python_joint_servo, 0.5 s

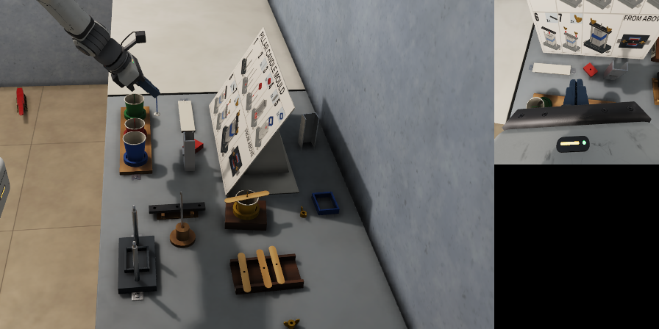R joints -53 33 111 -86 24 -63, 498 432 971, 63 16 -76, 24 -97 0, 1. Torso joints 535. Base. Camera 580 -945 1821, 10 78 -62, 99 -8 6
arm.servo_j([-0.927, 0.577, 1.944, -1.493, 0.423, -1.102])
arm.gripper.move(0.001)
torso.move(0.535)
base.move(0.000, 0.000, 0.000)

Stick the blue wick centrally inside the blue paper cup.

arm.servo_j([-0.917, 0.416, 2.263, -1.833, 0.434, -0.736])
arm.gripper.move(0.000)
